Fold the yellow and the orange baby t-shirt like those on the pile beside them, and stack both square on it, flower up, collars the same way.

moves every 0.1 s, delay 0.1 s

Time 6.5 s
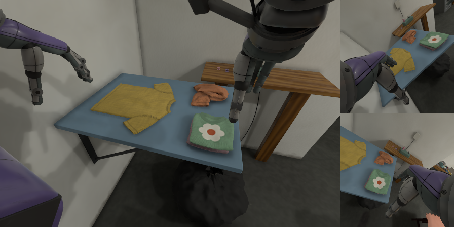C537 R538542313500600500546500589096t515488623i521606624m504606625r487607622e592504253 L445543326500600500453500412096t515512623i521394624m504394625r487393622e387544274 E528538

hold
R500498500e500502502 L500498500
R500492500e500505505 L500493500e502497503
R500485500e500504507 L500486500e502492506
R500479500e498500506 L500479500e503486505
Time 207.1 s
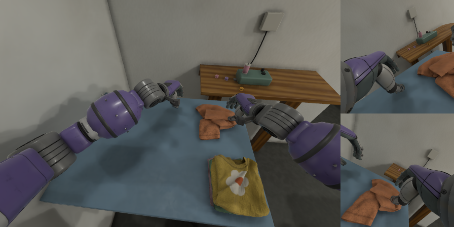C547 R561611349487592536509465593037t515521624i521573625m504574625r487574622e610576248 L513612369529593522471531409043t515482624i521424626m504424625r487424622e435582288 E508548

R478511503508505494500e479522504
R479512503508505494500
R479513504508505494500
R479514505507505494500
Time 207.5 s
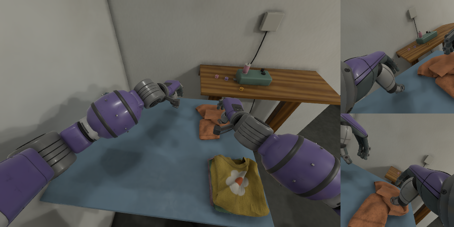C547 R552615351497588547512454588038t515520624i521574625m504574625r487574622e601585250 L513613369529593522471531409043t515482624i521424626m504424625r487424622e435582288 E508548

R478515505507505494500
R480515505507504494500
R484515504506504495500
R491514503504503496500
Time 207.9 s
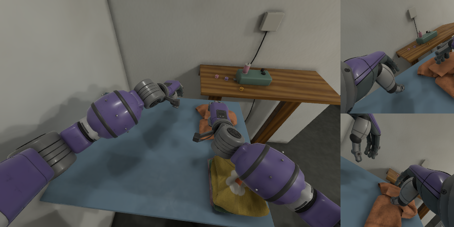C547 R545621354507583555514445582038t515520624i521574625m504574625r487574622e589593251 L513613369529593522471531409043t515482624i521424626m504424625r487424622e435582288 E508548

R496513503502502498500
R499513505
R500511505
R501507504
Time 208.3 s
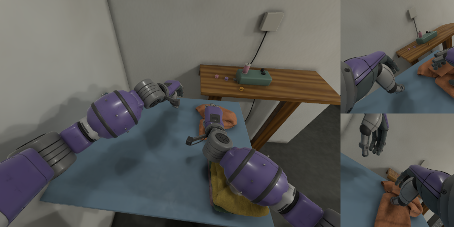C547 R544626355510582556514443581038t515520624i521574625m504574625r487574622e585595251 L513613369529593522471531409043t515482624i521424626m504424625r487424622e435582288 E508548

hold
hold
hold
R501500502
R501501505e501497505
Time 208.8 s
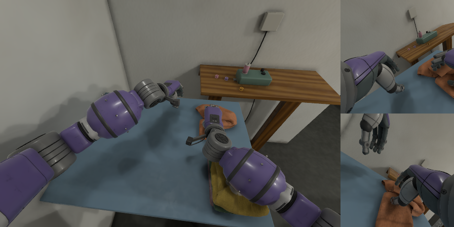C547 R544627356510582556514443581038t515520624i521574625m504574625r487574622e585595251 L513613369529593522471531409043t515482624i521424626m504424625r487424622e435582288 E508548

R501501508
R502501509
R502501510
R502500510
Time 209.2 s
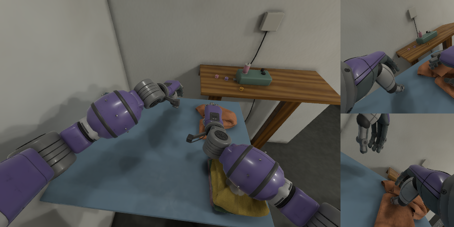C547 R545627360510582556514443581038t515520624i521574625m504574625r487574622e585594254 L513613369529593522471531409043t515482624i521424626m504424625r487424622e435582288 E508548

R502499510
R502499509
R502499508
R501499506
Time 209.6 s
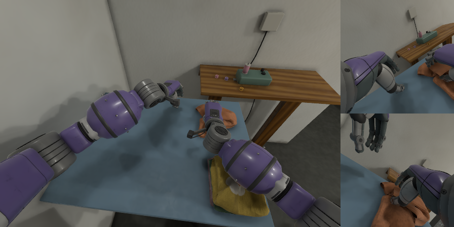C547 R545627363510582556514443581038t515520624i521574625m504574625r487574622e583594256 L513613369529593522471531409043t515482624i521424626m504424625r487424622e435582288 E508548

R501499504
hold
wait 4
Rt500503500i500497500m500496500r500496500
R501499501t500505500i500496500m500495500r500495500
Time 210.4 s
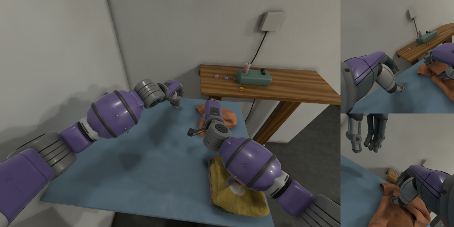C547 R546627364510582556514443581037t515521624i521573625m504573625r487573622e583593257 L513613369529593522471531409043t515482624i521424626m504424625r487424622e435582288 E508548

Ri500496500m500495500r500495500
R501499501t500504500i500496500m500495500r500495500
Rt500503500i500496500m500495500r500495500
R501499500t500503500i500496500m500495500r500495500
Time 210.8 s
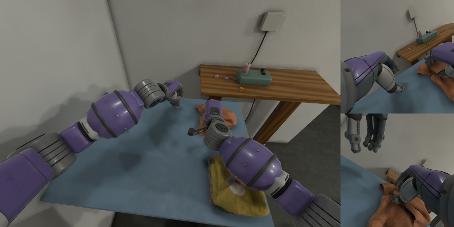C547 R546626365510582556514443581026t515526624i521568625m504567625r487567622e583593257 L513613369529593522471531409043t515482624i521424626m504424625r487424622e435582288 E508548

Rt500504500i500496500m500495500r500495500
Rt500504500i500496500m500495500r500495500
Rt500504500i500496500m500495500r500495500
Rt500504500i500495500m500494500r500495500
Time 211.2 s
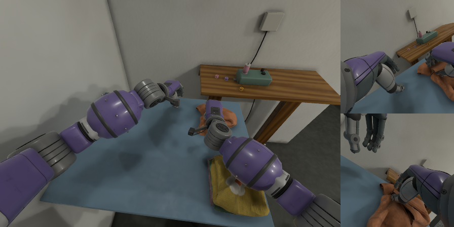C547 R546626365510582556514443581016t515530624i521563625m504560626r487560622e583593257 L513613369529593522471531409043t515482624i521424626m504424625r487424622e435582288 E508548

R500499499t500504500i500495500m500494500r500495500
Rt500504500i500495500m500494500r500494500
R500500498t500504500i500495500m500494500r500494500
Rt500505500i500495500m500494500r500494500
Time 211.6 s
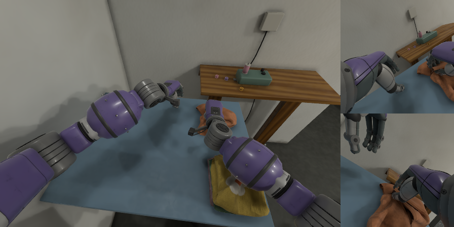C547 R546626364510582556514443581006t515534624i521557625m504553626r487554622e584593257 L513613369529593522471531409043t515482624i521424626m504424625r487424622e435582288 E508548

R500500498t500505500i500495500m500494499r500494500
R500500498t500505500i500494500m500495499r500495500
Rt500506499i500494499
Rt500508499i500493498
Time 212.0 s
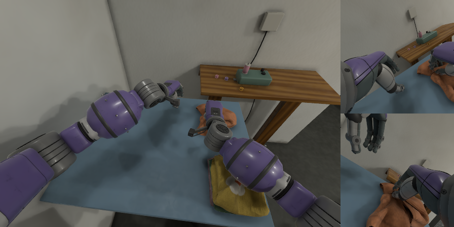C547 R546626364510582556514443581000t515536625i521552626m504550627r487547622e584593256 L513613369529593522471531409043t515482624i521424626m504424625r487424622e435582288 E508548

Rt500512496i499493497m501495497
Rt503529488i498484493m501490495
Rt505543476i497475487m502485491
Rt506545473i497472486m502484491
hold
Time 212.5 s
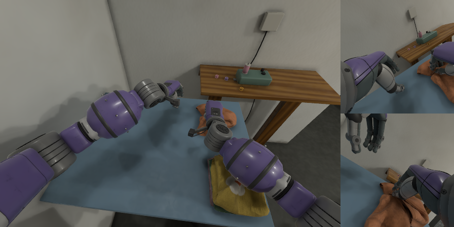C547 R546626364510582556514443581000t515538625i521551626m503550626r487547622e584593256 L513613369529593522471531409043t515482624i521424626m504424625r487424622e435582288 E508548

R500498500
R499494498t507546473i497473485
R498489497
R497485495
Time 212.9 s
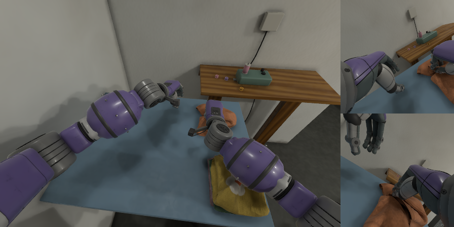C547 R546624363510582556514443581000t515538625i521550626m503550627r487547622e585593256 L513613369529593522471531409043t515482624i521424626m504424625r487424622e435582288 E508548

R497482494e508496501
R496480492e508495500
R496479491e507496499
R496481490e505497499
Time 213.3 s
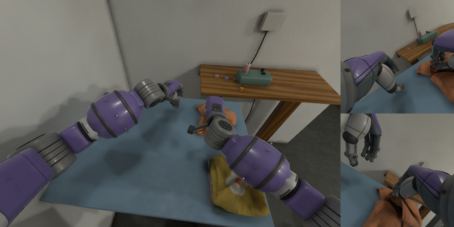C547 R544616360510582556514443581000t515538625i521551626m503550627r487547622e587591256 L513612369529593523471531409043t515482624i521424626m504424625r487424622e435582288 E508548

R495484490
R496485492
R497489494
R498494496
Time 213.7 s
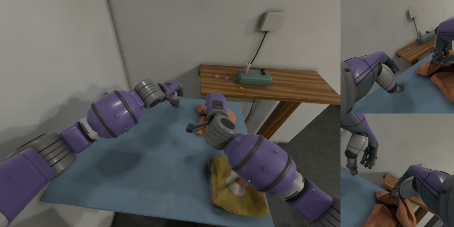C547 R543609356510582556514443581000t515538625i521551626m503550627r487547622e589591256 L513613369529593522471531409043t515482624i521424626m504424625r487424622e435582288 E508548

hold
R500500500
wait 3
L501501500501502500500
L503503500502504500500
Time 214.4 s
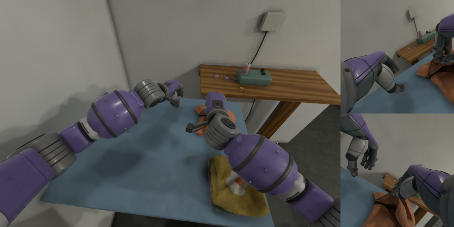C547 R542609356510582556514443581000t515538625i521551626m503550627r487547622e589591256 L514613369529593522471531410043t515482624i521424626m504424625r487424622e434582288 E508548

L504504500503506501500
L505504499503507501500
L506505500504508501500
L508506500504508501500
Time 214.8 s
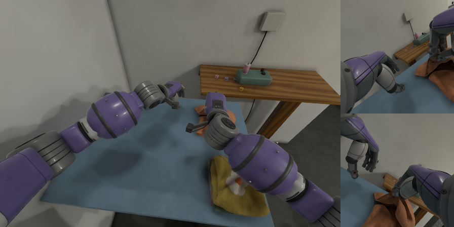C547 R542609356510582556514443581000t515538625i521551626m503550627r487547622e589591256 L515614369530593524462534414043t515482624i521424626m504424625r487424622e434581288 E508548

L510507501504509501500
L511507501505510500500
L512509501505510501500
L513510501505511501500
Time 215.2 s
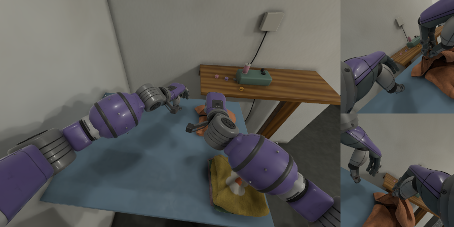C547 R542609356510582556514443581000t515538625i521551626m503550627r487547622e589591256 L520617369532591526451539422043t515482624i521424626m504424625r487424622e435580290 E508548

L514510502505511500500
L514511503506510500500
L516511503506509499500
L518511503506509499500
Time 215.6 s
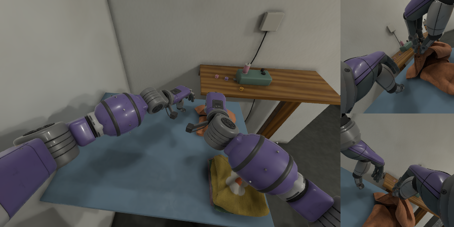C547 R542609356510582556514443581000t515538625i521551626m503550627r487547622e589591256 L526622371535589528440545434043t515482624i521424626m504424625r487424622e439577294 E508548

L517512504506509498500
L516512504506508498500
L512512504505506499500
L509512504504504499500
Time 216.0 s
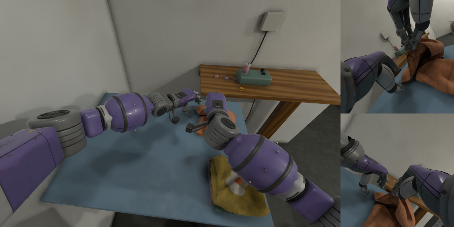C547 R542609356510582556514443581000t515538625i521551626m503550627r487547622e589591256 L533626372541586531434551445043t515482624i521424626m504424625r487424622e446569300 E508548

L505511505
L504510504500501500500
L505506504
L506503504
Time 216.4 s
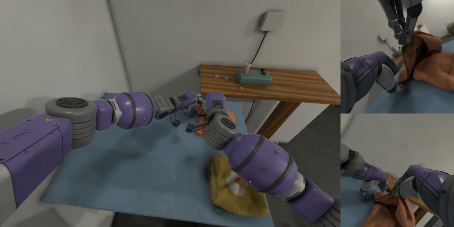C547 R542609356510582556514443581000t515538625i521551626m503550627r487547622e589591256 L535631374543585532433553449043t515482624i521424626m504424625r487424622e453566303 E508548

L507501505
L509500507
L510501507
L510500507
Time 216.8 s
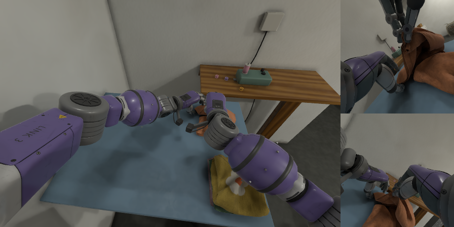C547 R542609356510582556514443581000t515538625i521551626m503550627r487547622e589591256 L539631377543585532432553449043t515482624i521424626m504424625r487424622e461564303 E508548

L509500507
L507500506
L504500503
hold
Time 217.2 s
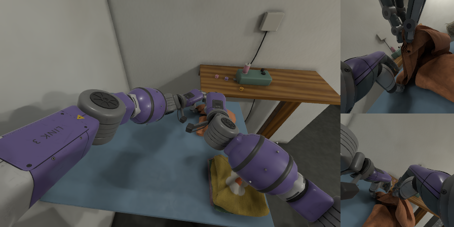C547 R542609356510582556514443581000t515538625i521551626m503550627r487547622e589591256 L542631379542585532432553449043t515482624i521424626m504424625r487424622e467564303 E508548

hold
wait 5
Lt500498500i500504500m500503500r500503500
L499501499t500496500i500506500m500505500r500505500
Li500506500m500505500r500505500
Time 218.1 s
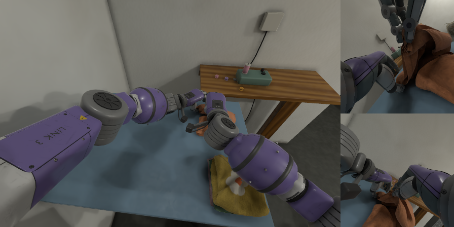C547 R542609356510582556514443581000t515538625i521551626m503550627r487547622e589591256 L542631379542585532432553449038t515481624i521427626m504427625r487426622e467564303 E508548

L498502499t500496500i500506500m500505500r500505500
Lt500496500i500506500m500505500r500505500
L498501499i500506500m500505500r500505500
L498501499t500496500i500506500m500505500r500505500
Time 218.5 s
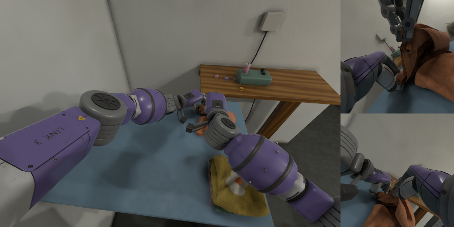C547 R542609356510582556514443581000t515538625i521551626m503550627r487547622e589591256 L541632379542585532432553449027t515476624i521435626m504433626r487433622e466564303 E508548

L498502499t500496500i500506500m500505500r500505500
Lt500496500i500506500m500505500r500505500
L499501499t499496500i500507500m500506500r500505500
L499501499t499496500i500507500m500506500r500505500
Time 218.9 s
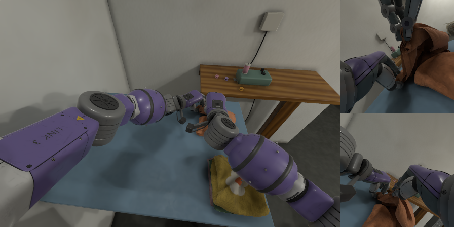C547 R542609356510582556514443581000t515538625i521551626m503550627r487547622e589591256 L541632378542585532432553449016t515472624i521442626m504439626r487439622e465565303 E508548

L499501498t500495500i500507499m500506499r500505500
L499501499t500495500i500507499m500506500r500505500
L498501499t500495500i500506499m500505500r500505500
L499501499t500495500i500505499m500505500r500505500
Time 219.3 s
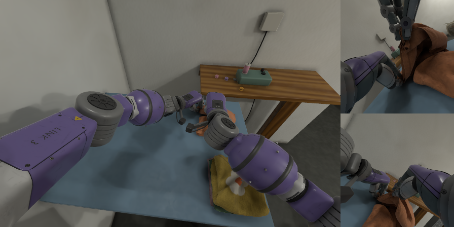C547 R542609356510582556514443581000t515538625i521551626m503550627r487547622e589591256 L540633378542585532432553449003t515466624i521450626m504447626r487445622e464565303 E508548

L499501499t500495500m500506500r500505500
Lt500494500m500505500r500505500
L499501500t500493499r500505500
Lm500503499
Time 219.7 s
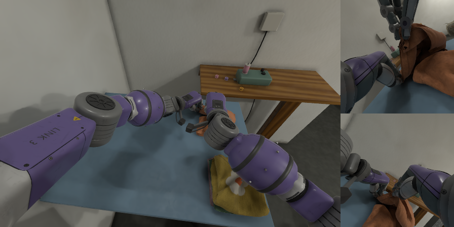C547 R542609356510582556514443581000t515538625i521551626m503550627r487547622e589591256 L540633377542585532432553449000t515465625i522451625m504451626r487450622e464565303 E508548

Lt502480493i498511495m500507496
Lt504465483i497521490m501511493
Lt507455473i496528485m502515491
hold
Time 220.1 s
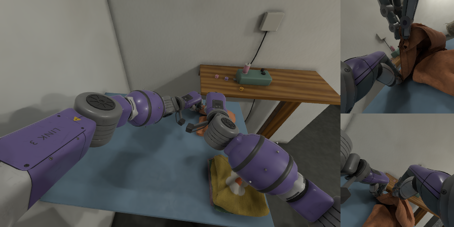C547 R542609356510582556514443581000t515538625i521551626m503550627r487547622e589591256 L540633377542585532432553449000t514461624i521451625m503452626r487453622e464565303 E508548

L499499500
L496494499500499500500
L493489498500498500500
L491485496500497500500
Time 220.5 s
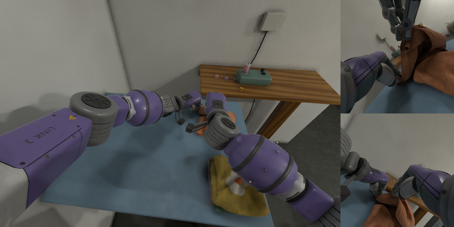C547 R542609356510582556514443581000t515538625i521551626m503550627r487547622e589591256 L538631377542585532433553448000t514460624i522452625m503452626r487453622e459565303 E508548

L491484493500497500500
L490484493500497500500
L489485494500496500500
L486485494500494499500
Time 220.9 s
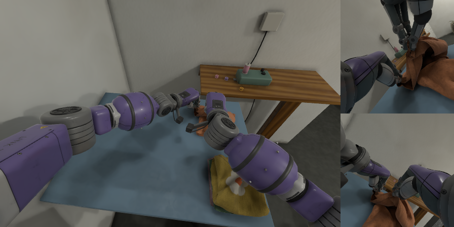C547 R542609356510582556514443581000t515538625i521551626m503550627r487547622e589591256 L535625375540585534435552445000t514460624i522451625m503452626r487453622e449571300 E508548

L483484492501492499500
L480483492501492500500
L481484491500492500500
L484487491500493499500
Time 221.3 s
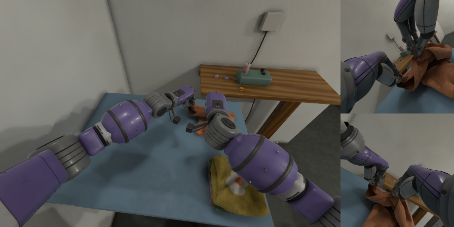C547 R542609356510582556514443581000t515538625i521551626m503550627r487547622e589591256 L526618371536585538442553438000t514460624i522451625m503452626r487453622e441586286 E508548

L487491492500494499500
L491494494500496500500
L495497497
hold
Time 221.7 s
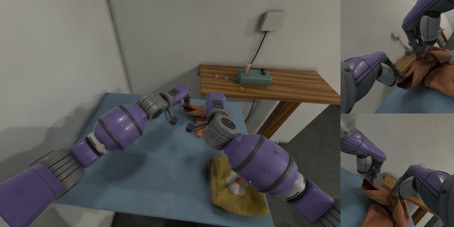C547 R542609356510582556514443581000t515538625i521551626m503550627r487547622e589591256 L522615368534585540446553435000t514460624i522451625m503452626r487453622e439590282 E508548

hold
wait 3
L501500499
hold
hold
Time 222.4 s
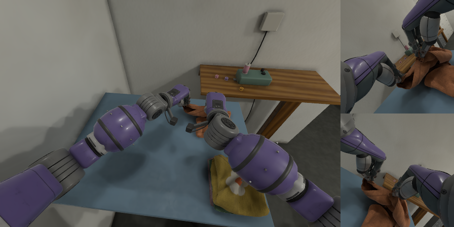C547 R542609356510582556514443581000t515538625i521551626m503550627r487547622e589591256 L522615368534585540446553435000t514460624i522451625m503452626r487453622e439590281 E508548

hold
R499498499 L497497498501498500500
R498495498501499500500 L494492497501496500500
R497492497 L491489496501494499500
R497491497 L489487495501493499500
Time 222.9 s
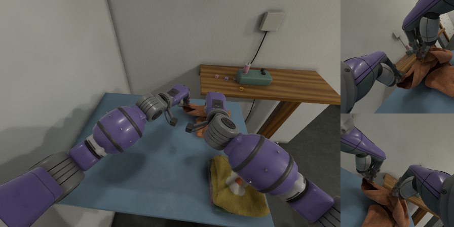C547 R542608355509582557514442581000t515538625i521551626m503550627r487547622e589591256 L521613367532584543448553433000t514460624i522451625m503452626r487453622e439592279 E508548

R495490496500499499500 L487487494501492500500
R495490496501498499500 L486484493501491500500
R494489495 L485484493501490499500
R494488495501499500500 L483483492501490499500e498508487
